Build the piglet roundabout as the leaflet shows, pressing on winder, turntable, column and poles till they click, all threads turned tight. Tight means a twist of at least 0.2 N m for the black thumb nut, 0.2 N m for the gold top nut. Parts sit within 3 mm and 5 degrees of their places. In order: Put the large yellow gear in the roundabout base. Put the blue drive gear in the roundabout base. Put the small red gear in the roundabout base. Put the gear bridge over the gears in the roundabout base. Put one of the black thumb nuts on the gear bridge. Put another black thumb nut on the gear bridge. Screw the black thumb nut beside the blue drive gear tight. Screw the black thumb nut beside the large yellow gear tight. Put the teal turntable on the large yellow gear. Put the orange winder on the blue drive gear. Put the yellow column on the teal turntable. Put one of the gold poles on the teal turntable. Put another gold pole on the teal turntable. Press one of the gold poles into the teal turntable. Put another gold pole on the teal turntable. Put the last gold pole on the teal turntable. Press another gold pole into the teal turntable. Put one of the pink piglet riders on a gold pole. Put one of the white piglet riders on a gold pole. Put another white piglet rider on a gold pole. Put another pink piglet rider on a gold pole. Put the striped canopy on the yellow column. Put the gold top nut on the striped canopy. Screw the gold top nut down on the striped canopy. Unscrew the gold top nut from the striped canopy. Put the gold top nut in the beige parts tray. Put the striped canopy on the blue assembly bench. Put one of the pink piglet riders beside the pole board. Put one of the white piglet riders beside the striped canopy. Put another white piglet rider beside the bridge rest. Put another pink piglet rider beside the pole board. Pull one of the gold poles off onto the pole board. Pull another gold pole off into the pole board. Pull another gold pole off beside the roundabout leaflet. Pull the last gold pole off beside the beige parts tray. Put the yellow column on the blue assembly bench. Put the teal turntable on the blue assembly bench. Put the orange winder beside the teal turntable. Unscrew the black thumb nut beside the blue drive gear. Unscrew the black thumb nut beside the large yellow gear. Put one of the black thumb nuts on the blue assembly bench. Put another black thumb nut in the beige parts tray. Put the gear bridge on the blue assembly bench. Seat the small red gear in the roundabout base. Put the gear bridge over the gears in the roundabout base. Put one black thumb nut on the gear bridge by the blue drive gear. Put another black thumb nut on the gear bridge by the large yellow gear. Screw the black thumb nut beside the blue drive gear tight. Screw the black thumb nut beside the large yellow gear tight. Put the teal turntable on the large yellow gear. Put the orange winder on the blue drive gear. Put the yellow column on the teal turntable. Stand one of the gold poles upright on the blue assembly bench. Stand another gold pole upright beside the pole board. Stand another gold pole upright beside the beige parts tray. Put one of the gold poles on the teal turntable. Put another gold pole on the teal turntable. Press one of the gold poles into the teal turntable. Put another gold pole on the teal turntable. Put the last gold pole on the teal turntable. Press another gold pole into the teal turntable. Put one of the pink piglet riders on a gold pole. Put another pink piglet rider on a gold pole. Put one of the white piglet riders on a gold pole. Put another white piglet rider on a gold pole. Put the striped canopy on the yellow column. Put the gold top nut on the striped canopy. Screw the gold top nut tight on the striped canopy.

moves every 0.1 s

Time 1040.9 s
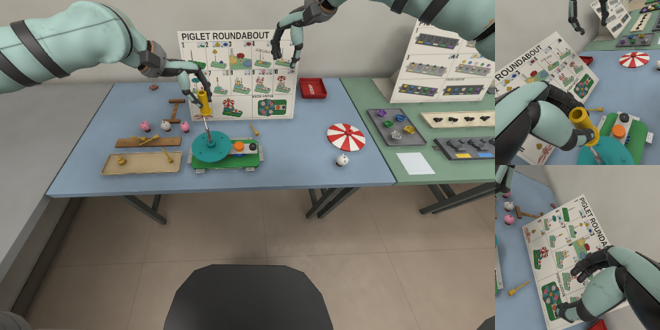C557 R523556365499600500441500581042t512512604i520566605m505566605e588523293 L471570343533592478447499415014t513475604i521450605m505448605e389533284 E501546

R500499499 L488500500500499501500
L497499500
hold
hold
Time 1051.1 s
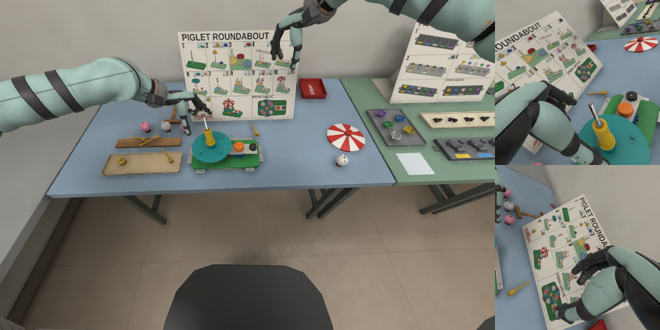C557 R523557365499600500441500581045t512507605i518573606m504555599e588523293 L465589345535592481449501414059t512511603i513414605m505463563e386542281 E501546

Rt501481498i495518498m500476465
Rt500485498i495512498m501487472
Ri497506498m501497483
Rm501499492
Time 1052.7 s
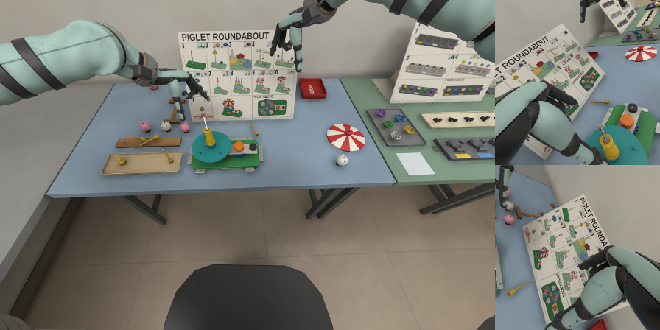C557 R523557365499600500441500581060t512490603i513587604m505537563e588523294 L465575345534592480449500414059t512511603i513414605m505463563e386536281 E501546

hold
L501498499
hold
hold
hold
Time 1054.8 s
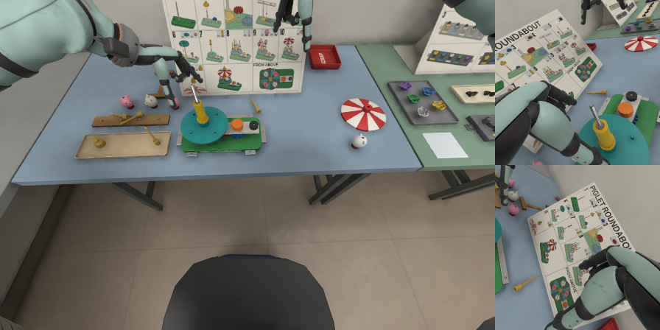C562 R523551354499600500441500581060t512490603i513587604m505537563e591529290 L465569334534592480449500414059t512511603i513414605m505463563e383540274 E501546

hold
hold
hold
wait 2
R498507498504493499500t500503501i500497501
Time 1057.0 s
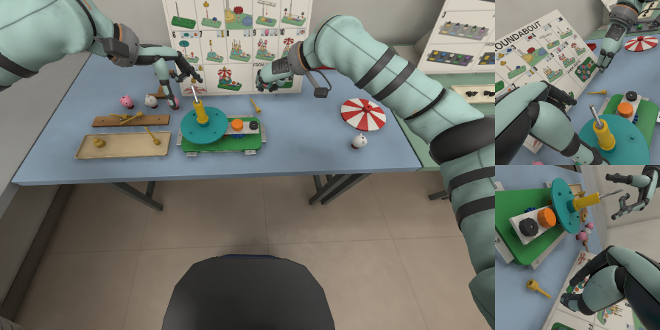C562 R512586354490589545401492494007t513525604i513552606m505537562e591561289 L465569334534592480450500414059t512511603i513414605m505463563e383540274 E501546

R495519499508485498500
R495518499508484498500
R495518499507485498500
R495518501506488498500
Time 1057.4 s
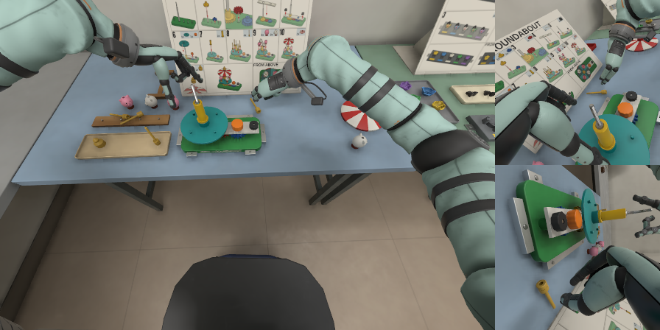C562 R510594355481584552405497470007t513525604i513553606m505536563e588568288 L465569334534592480450500414059t512511603i513414605m505463563e383540274 E501546

R496517503504492498500
R498509503
R500501500501499500500
hold
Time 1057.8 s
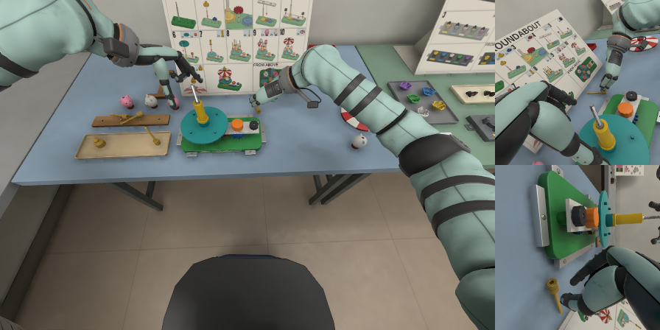C562 R508599356479582553407500462007t513525604i513553606m505536563e585571288 L465569334534592480450500414059t512511603i513414605m505463563e383540274 E501546

hold
hold
hold
R501499500
R502498500
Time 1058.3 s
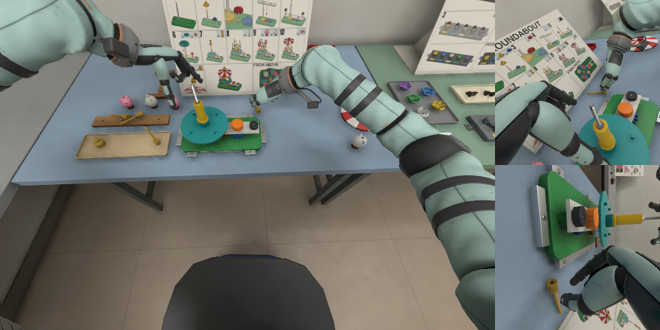C562 R508599356479582553407500463007t513525604i513553606m505536563e585571288 L465569334534592480450500414059t512511603i513414605m505463563e383540274 E501546

hold
hold
hold
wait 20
R497508503500501500500
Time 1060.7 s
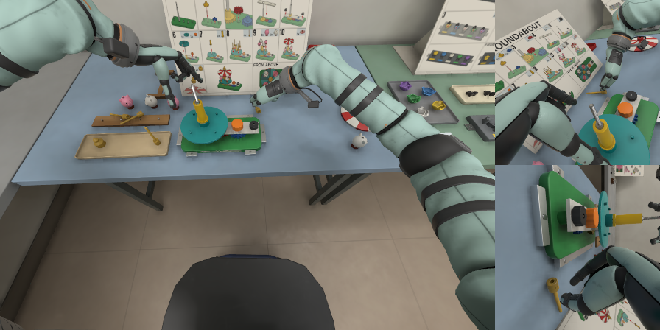C562 R508600357479582553407500463007t513525604i513553606m505536563e585571289 L465569334534592480450500414059t512511603i513414605m505463563e383540274 E501546

R494518507
R495517508500501500500
R497512507
R499506503
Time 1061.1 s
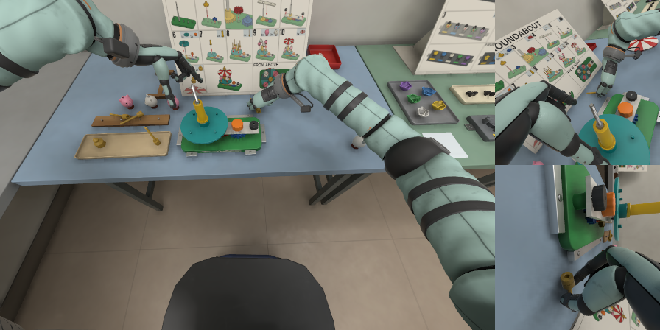C562 R506607360479582553407500464007t513525604i513553606m505536563e580574289 L465569334534592480450500414059t512511603i513414605m505463563e383540274 E501546

hold
hold
Ri500501499
hold
hold
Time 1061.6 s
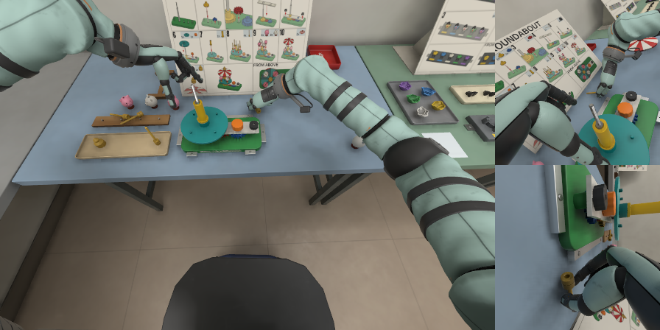C562 R506607361479582554407500464007t512525604i513553605m505537563e579574289 L465569334534592480450500414059t512511603i513414605m505463563e383541275 E501546

Rt500500501 L501498499
Rt501504499i501498499m500500499
Rt502512497i502489497m500500497
Rt503520492i503481493
Rt503519493i503482493m500500497
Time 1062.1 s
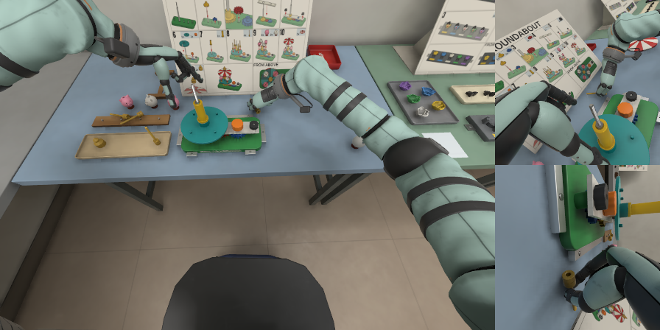C562 R506607361479582553407500464000t513533602i514547603m505537560e579574289 L465569334534592480449500414059t512511603i513414605m505463563e383540275 E501546

R501499499t502510496i502490496m500500497
Rt500502500i500498500
Rt500495502i499504502m500500497
Ri499505502
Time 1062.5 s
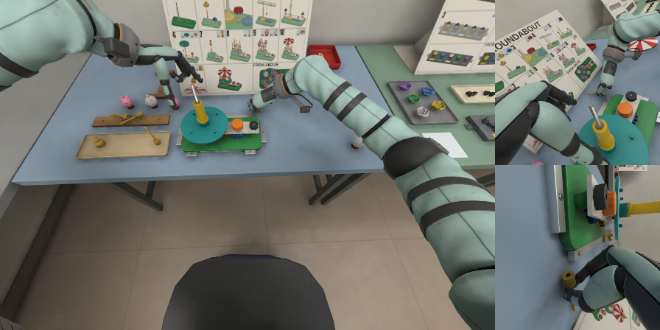C562 R506607361479582554407500464000t513531603i514548604m505537557e579574289 L465569334534592480449500414059t512511603i513414605m505463563e383540275 E501546

Rt500496501
Rt500497501m500500501
Rm500500502
Rt500497500i499504501m500500503
Rm500500503
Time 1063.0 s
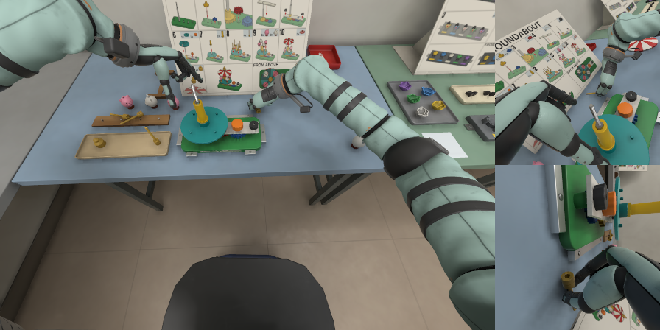C562 R506607361479582554407500464003t512528604i513549604m505537559e579574289 L465569334534592480450500414059t512511603i513414605m505463563e383540275 E501546

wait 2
Rm500500501
hold
Rt501505500i500498500
Rt501509499i501494499m500500498
Rt501512497i501492497m500500497
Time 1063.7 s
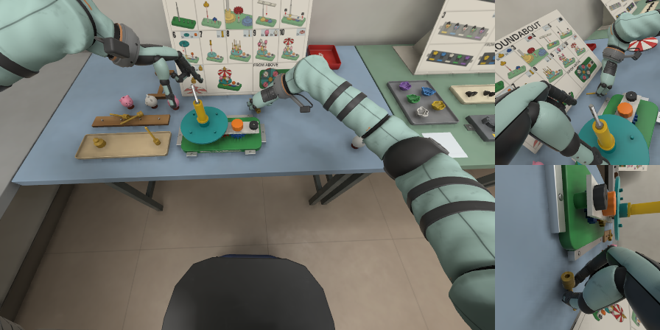C562 R506607361479582553407500464000t512530604i513549604m505537560e579574289 L465569334534592480450500414059t512511603i513414605m505463563e383540275 E501546

Rt501509497
R501498499i501492498m500500497
R502495499t501506498i501493498
R501491499t501504499i501494499m500500497
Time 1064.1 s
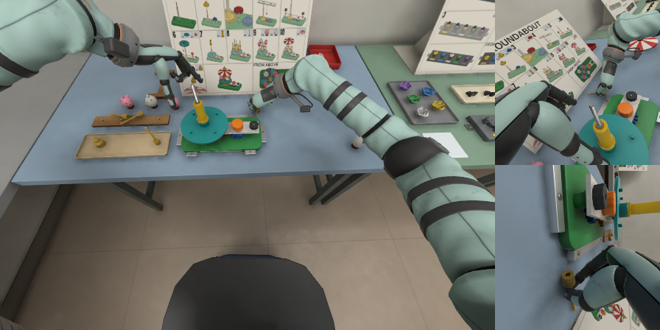C562 R506606361479582553407500464000t513533603i514547604m505537557e580573289 L465569334534592480450500414059t512511603i513414605m505463563e383540274 E501546

R500490499t500501500i500498499
R501491499i500499500m500501498
Rm500501500
Rm500500501
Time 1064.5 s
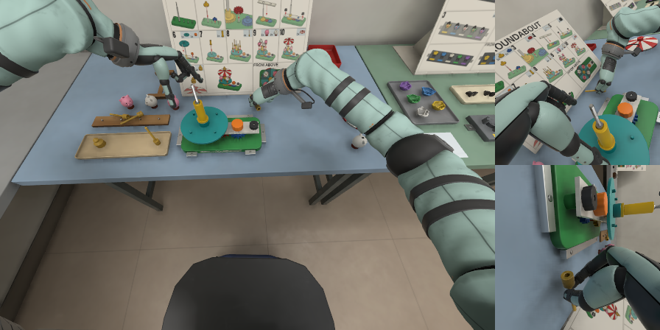C562 R506604361479582553407500464000t512532604i513548605m506538555e580572290 L465569334534592480450500414059t512511603i513414605m505463563e383540274 E501546

Rt501503500i501497499
hold
hold
Ri500497499
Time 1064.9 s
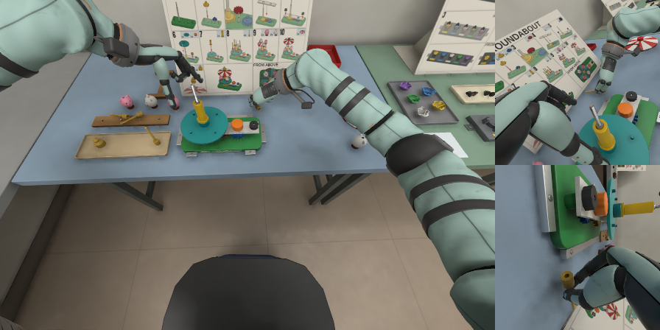C562 R506604361479582553407500464000t513532604i514547605m506537556e580572290 L465569334534592480450500414059t512511603i513414605m505463563e383540274 E501546

hold
Rt500503499
hold
hold
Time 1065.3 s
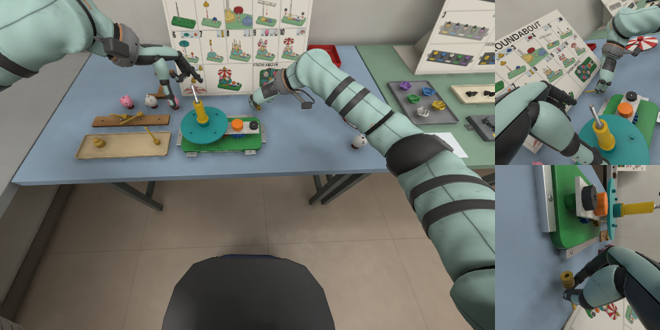C562 R506604361479582553407500464000t513532604i514547605m506537556e580572290 L465569334534592480450500414059t512511603i513414605m505463563e383540274 E501546

hold
hold
hold
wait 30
R504498495500507500500
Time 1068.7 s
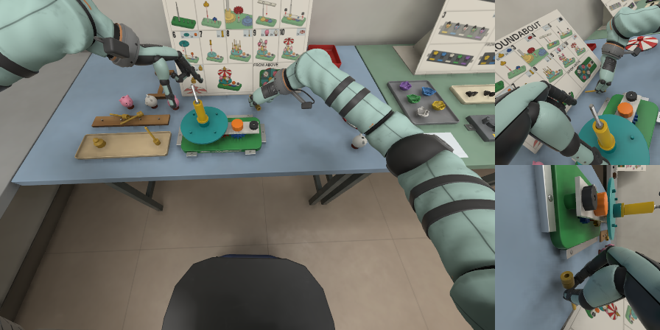C562 R507604360480582554406500465000t513532604i514547605m506537556e580572290 L465569334534592480450500414059t512511603i513414605m505463563e383540274 E501546

R508498492500513500500
R511498490500516500500t501504498
R511498490500517500500t501505498i501495499
R511498490500517500500t501506498i501494498m500500499
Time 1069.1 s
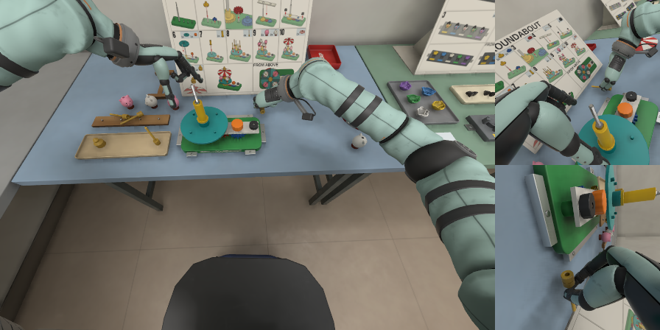C562 R511603357494582557401500490000t513533604i514547605m506537556e588572286 L465569334534592480449500414059t512511603i513414605m505463563e383540274 E501546

R511498490499516500500t501507498i501493498m500500498
R510497490500517500500t501508498i501492497
R510498490500517500500t501509497i501491497m500501498
R510499490500517500500
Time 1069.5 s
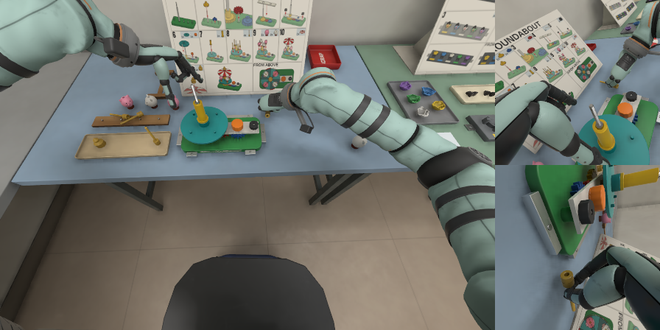C562 R516603353509582556401500515000t513533604i514547605m506538553e594573283 L465569334534592480449500414059t512511603i513414605m505463563e383540274 E501546

R511498491500517500500
R511498491499517500500t501509497
R510498491499517500500
R510498491500517500500
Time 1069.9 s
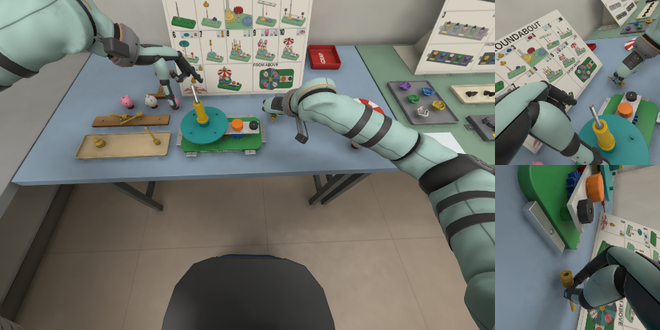C562 R522603349523583551409500541000t513534604i514546605m506538553e595575281 L465569334534592480449500414059t512511603i513414605m505463563e383540274 E501546

R510498491500517500500t501506498i501494498
R510497492500517500500t500503499i500497499m500499501
R510498492500516500500
R507503494500512500500i501495498m500499502
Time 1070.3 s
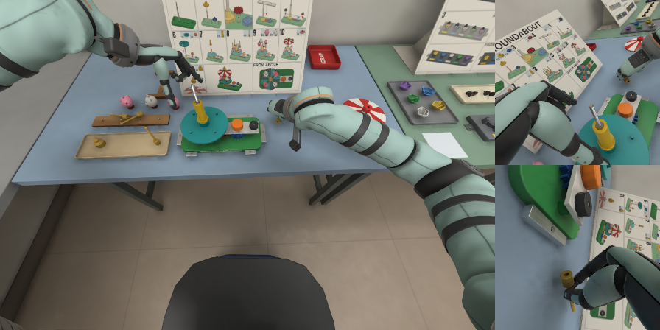C562 R526603346535583545421500562000t513533604i513547605m506537554e595578280 L465569334534592480449500414059t512511603i513414605m505463563e383540275 E501546

R504507496500507500500t501506498i501494498m500500501
R502507497t501503499i501496499
R501506498m500500501
R500503499
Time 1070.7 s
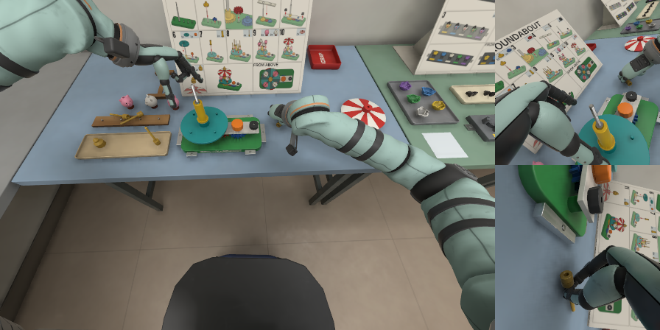C562 R527606345536583543424500565000t513532604i514547605m506537555e594581279 L465569334534592480449500414059t512511603i513414605m505463563e383540275 E501546

Rt500504499
hold
hold
hold
